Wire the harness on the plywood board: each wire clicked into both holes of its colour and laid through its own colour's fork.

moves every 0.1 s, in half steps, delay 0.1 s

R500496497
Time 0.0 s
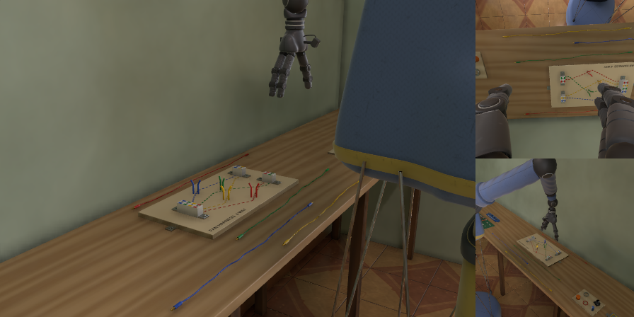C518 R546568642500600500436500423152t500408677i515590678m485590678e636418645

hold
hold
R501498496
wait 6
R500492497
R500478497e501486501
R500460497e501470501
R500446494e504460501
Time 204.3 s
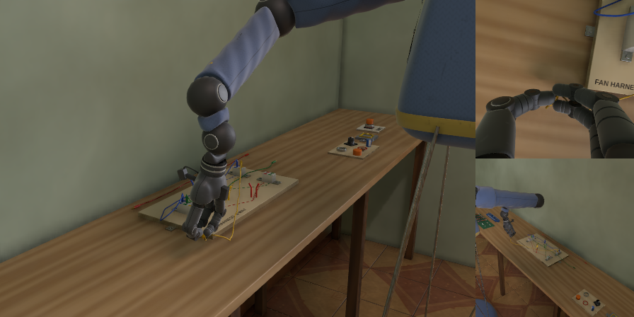C518 R478639524480597513547497588000t500489658i515505659m485508660e530511605

hold
hold
R510470499498508504500m500496498
R520438501495518507500
R528406505489530512500
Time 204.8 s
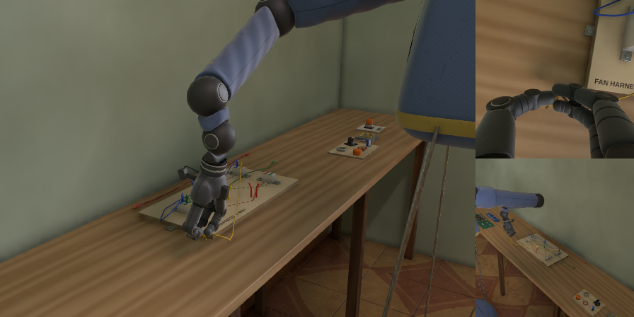C518 R479637524480597513549498587000t500489659i515505659m485508660e530510605

R537388505486540515500
R538376507481550517500
R539374505478558520500e529446554
R539372508473562521500e533440556
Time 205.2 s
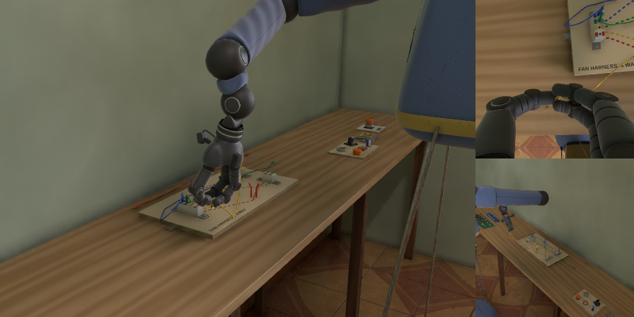C518 R485615525472596510570513570000t500489659i515505659m485507660e535501616

R539374505470562521500e535440555
R539374505468562518500e537440550
R530378503466562516500e531434542
R492404494468558515500e510408520
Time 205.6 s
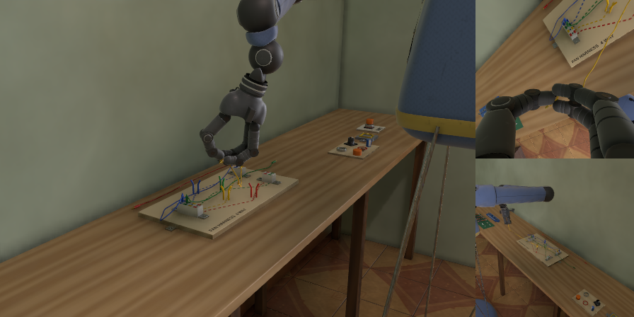C518 R493589527461592504589537528000t500489659i515505659m485508660e542488626

R449442478469550514500e491386492
R417496464472542511500e479434476
R408544459477532507500e481524479
R428582457484518500500e479578476
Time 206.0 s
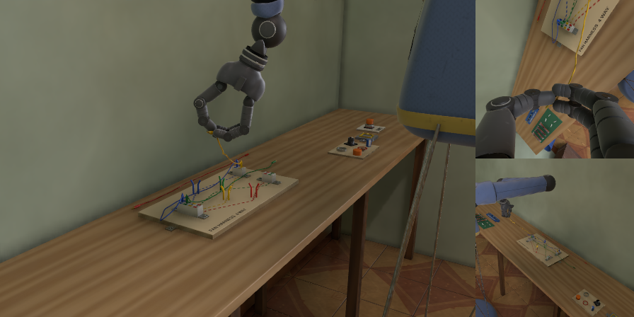C518 R485576524452588501587548485000t500489659i515505659m485508660e540469625

R456594459493506495500e478584472
R480606459498500491500e478586466
R490604461499498490500
R497610463504498489500
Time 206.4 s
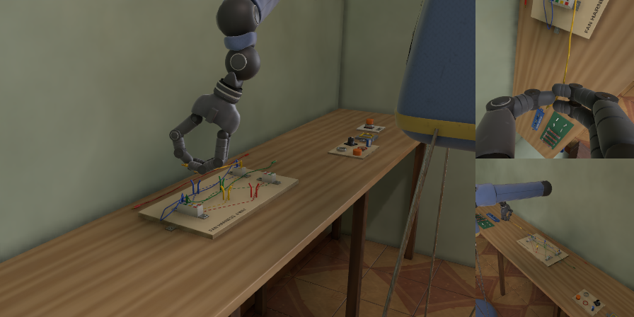C518 R474595516455589499586544475000t500489659i515505659m485508660e534484618

R496604471506498489500
R496600477509498489500
R497598484509498489500e482560452
R499598490506500492500e488556460
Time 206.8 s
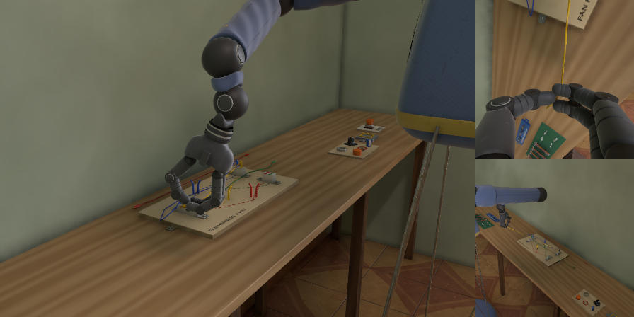C518 R473617511463593502590537477000t500489659i515505659m485508660e529499608

R500594494504500496500
R502590496504500496500
R503586500503500495500
R504570510500500482500
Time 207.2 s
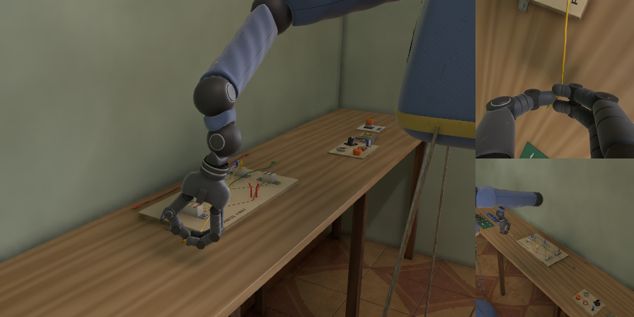C518 R473638510467594506592533479000t500489659i515505659m485508660e527511600

R503550521495500467500
R501532528491500457500
R501522531490500455500
R500508518493500471500
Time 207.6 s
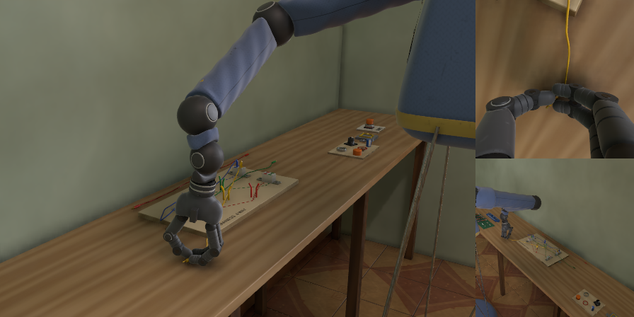C518 R474650514487599503597513479000t500489659i515505659m485507660e528517598

hold
hold
hold
Rm500499500
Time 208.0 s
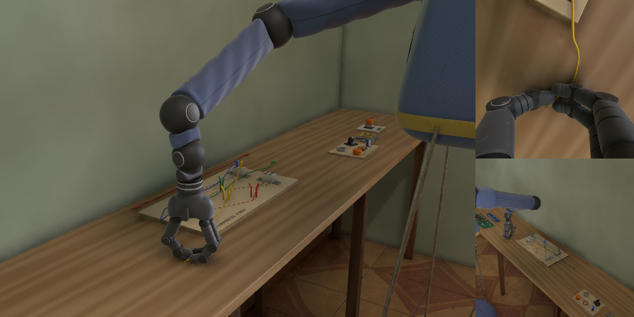C518 R474652517500600500598500478000t500489658i515505659m485507660e528518597

R500500497500500500500t500500499m500499500
Rt500498500i500502500m500502500
Rt500497500i500503500m500503500
Rt500496500i500505500m500505500
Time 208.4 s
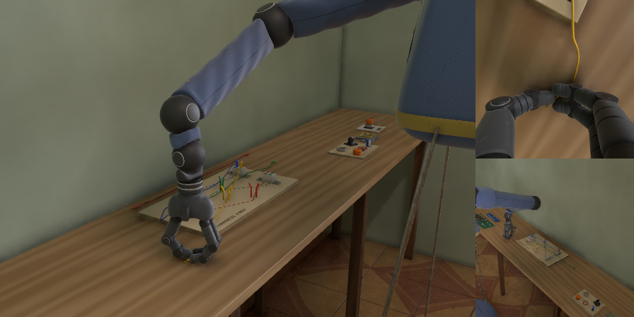C518 R474652517500600500598500478000t500488658i515505659m485507660e528518597

Rt500491501i500511500m500510500
Rt500482501i500517500m500518500
Rt500482501i500515501m500519500
R501498499t500484501m500510501
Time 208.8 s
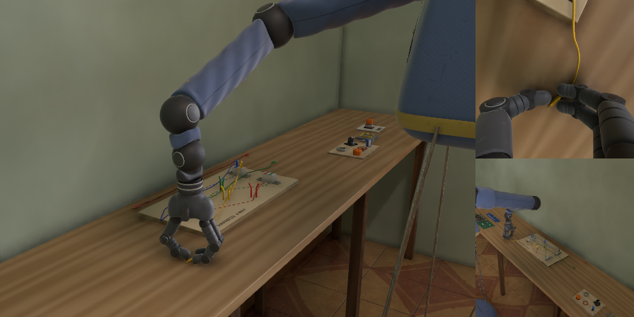C518 R474652517500600500598500478014t500480658i515515659m485517659e528518597

Rt500490501m500501501
hold
Rt500494500
Rt500508500
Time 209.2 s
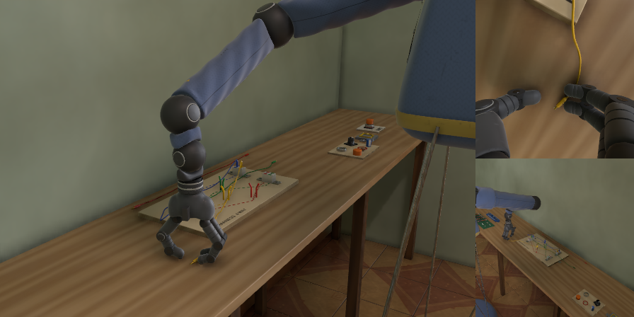C518 R474652517500600500598500478038t500465658i515524660m485526660e528518597

R500500497t500502501i500498499m500498499
Rt500505500i500496498m500496498
Rt500506498i500491498m500491498
R500488497
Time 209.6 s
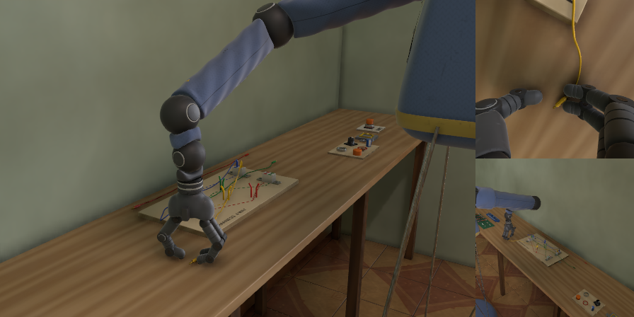C518 R474652517500600500598500478033t500468658i515523659m485524659e528518597

R500470497t500506498i500493499m500494499
R500464497t500502502i500507502m500506502
hold
R501494499
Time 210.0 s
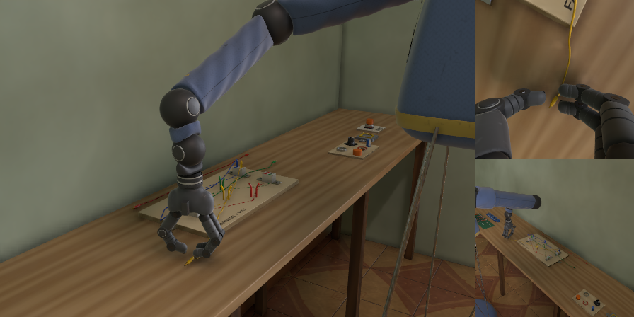C518 R474647517500600500598500478020t500474657i515516658m485517658e527515598

hold
hold
Rm500501500
hold
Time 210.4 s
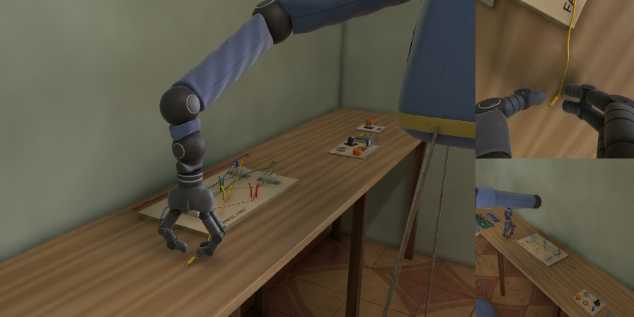C518 R474647517500600500598500478027t500474659i515524660m485524660e527515598

hold
hold
hold
hold
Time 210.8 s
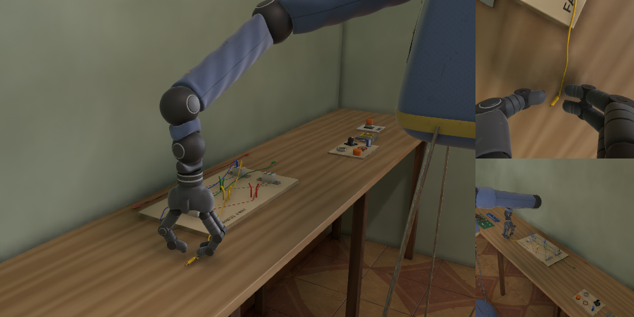C518 R474647517500600500598500478028t500474659i515524660m485524660e527515598

hold
hold
R504490489500532500500e501506499
R505486482500560500500
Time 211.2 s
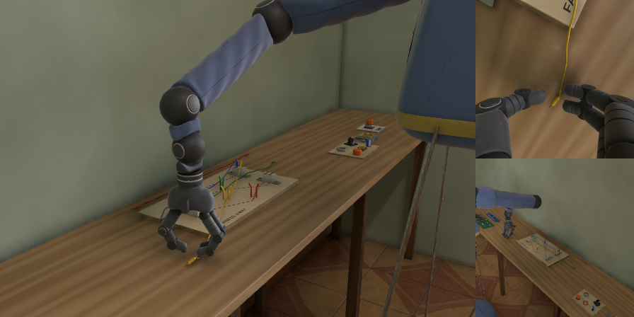C518 R474647517500600500598500478028t500474659i515524660m485524660e527515598

R506498479500558500500
R505514482500540500500
R504532489500520500500
R500538494
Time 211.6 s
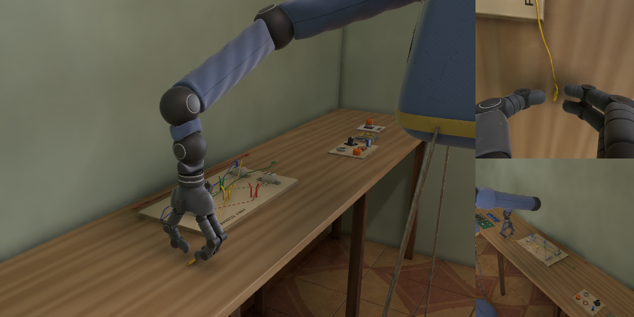C518 R475647513500600500583500445028t500474659i515524660m485525660e529520597

R500526497
R500508497
hold
Rt500499501i500501501
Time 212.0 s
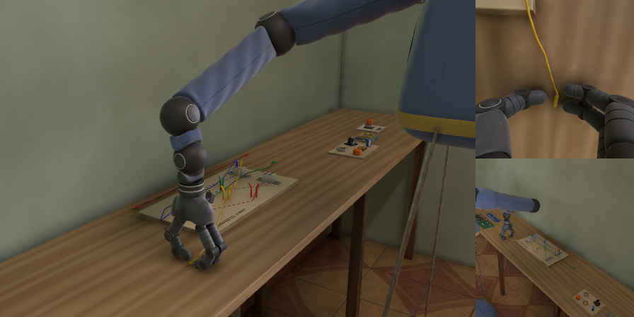C518 R475652513500600500582500442027t500475658i515524659m485524660e529523596

Rm500500501
hold
hold
Rt500498501
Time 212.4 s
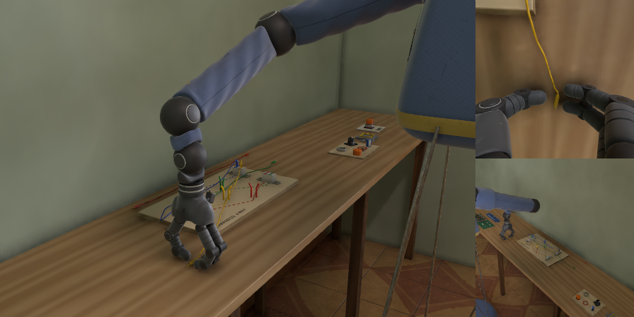C518 R475652513500600500582500442027t500475658i515524659m485524660e529523596

hold
hold
R506500498t500504501i500496501m500496501
R510498496
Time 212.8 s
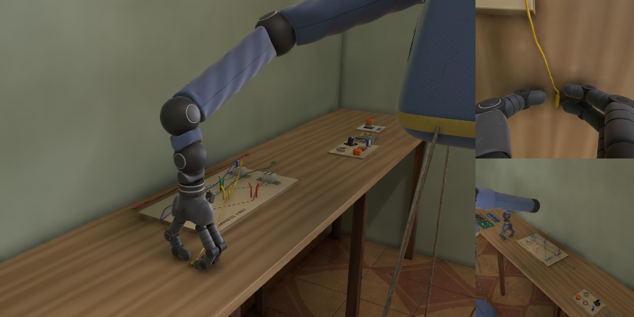C518 R475652513500600500582500442027t500474658i515524659m485524660e529523596

R509502498t500505500i500495500m500495500
R504504499t500504500i500495500m500495500
Ri500495500m500495500
R501504499t500503500i500495500m500495500
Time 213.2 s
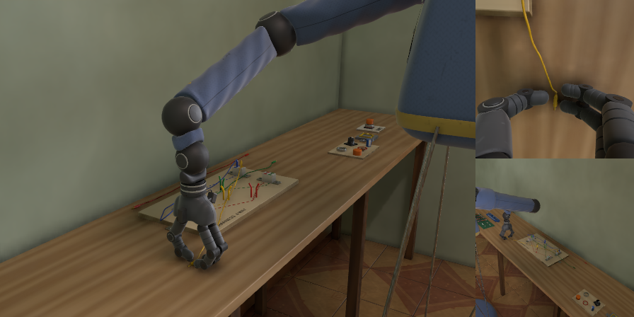C518 R476652513500600500582500442017t500479658i515519660m485519660e530523597

Rt500503500i500496500m500495500
Rt500503501i500496501m500496501
Rt500503501i500496501m500496501
Rt500503501i500496501m500496501
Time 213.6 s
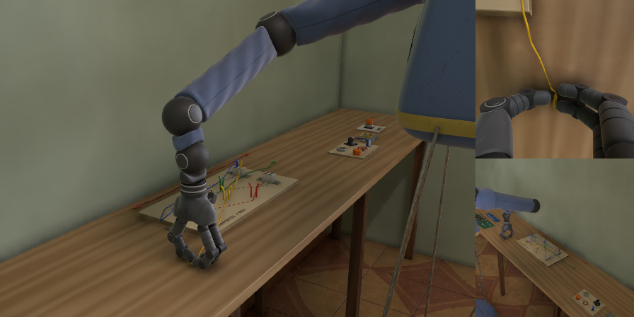C518 R476652513500600499582500442008t500483658i515514659m485513660e530523597

Rt500504500i500495500m500495500
Rt500504500i500495500m500495500
Rt500504500
Rt500501501m500500501
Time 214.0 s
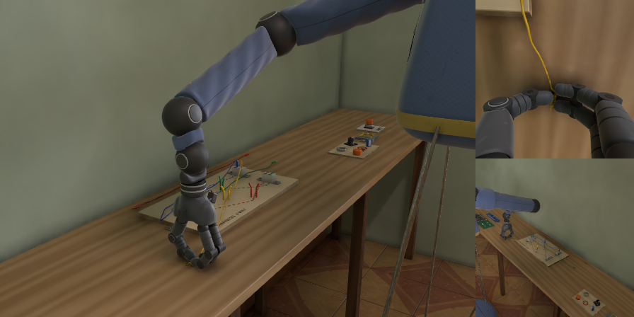C518 R476652513500600499582500442000t500487658i515508659m485508660e530523597

Rt500500499i500501500m500500499
Rt500503499i500498499m500497499
hold
R501500499t500504499i500497499m500496499
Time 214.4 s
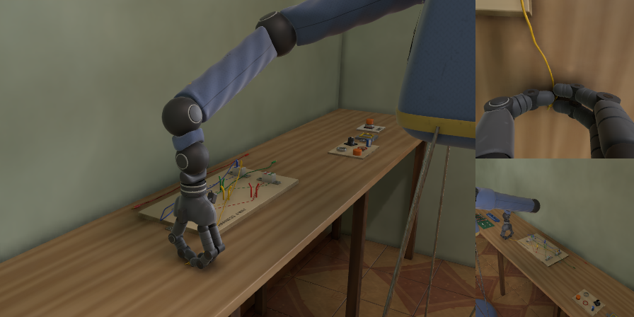C518 R476652513500600499582500442000t500488657i515507659m485508659e530523597

R501494499t500502500i500499500m500498500
R501486499t500502499
R500476497
R500466497i500499500m500497499
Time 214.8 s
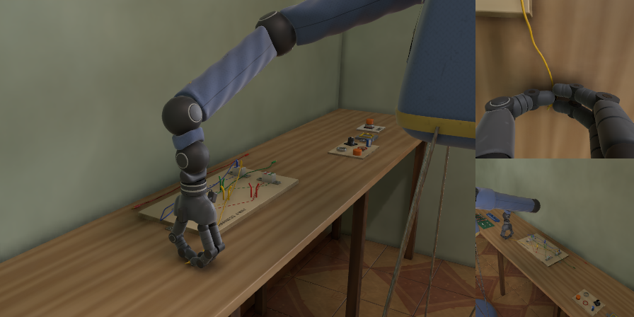C518 R476651513500600499582500442000t500488658i515506659m485507660e530523597

R501456499
R501450499
R500466497501500499500
R500488497
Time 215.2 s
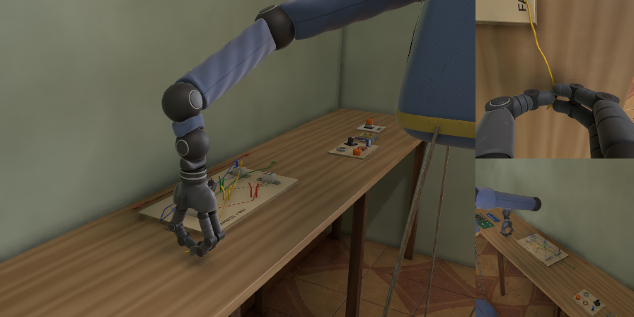C518 R476643513500600499582500442000t500488658i515506659m485507660e529518599

hold
hold
R501498499
hold
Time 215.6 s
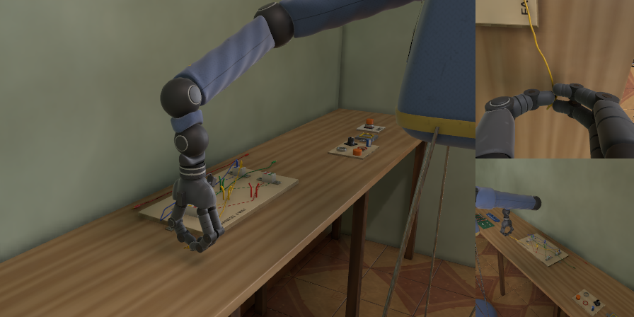C518 R476641513500600500582500443000t500488658i515506659m485507660e528517599

hold
hold
R505486514498522507500
R508476533493546514500
R511470546489566521500e567512593
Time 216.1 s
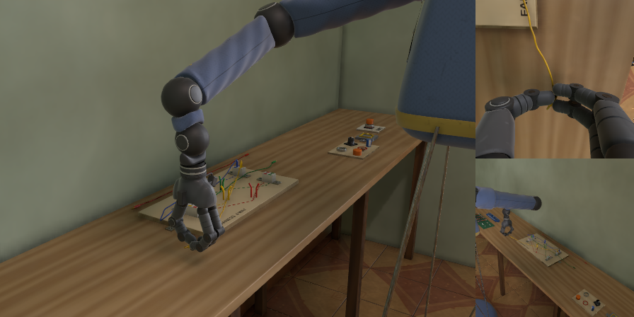C518 R477640514499600500578501438000t500488658i515506659m485507660e530517601

R513470548483576523500e579522595
R512468543479580524500e591530596
R512472540476580524500e597538588
R512476535473578524500
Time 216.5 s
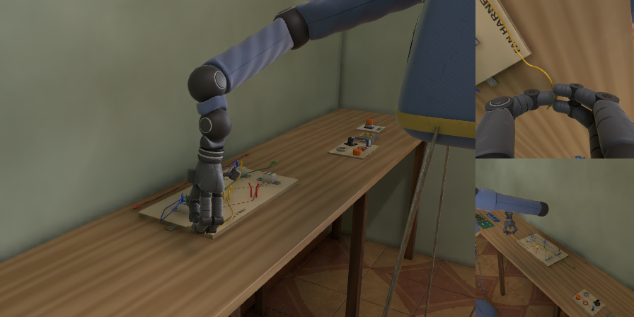C518 R478634524481598494537501407000t500488658i515506659m485507660e545521620

R511478533469576522500
R511480533465576523500
R508482533462574523500e625558560
R507484532459572523500e629560552
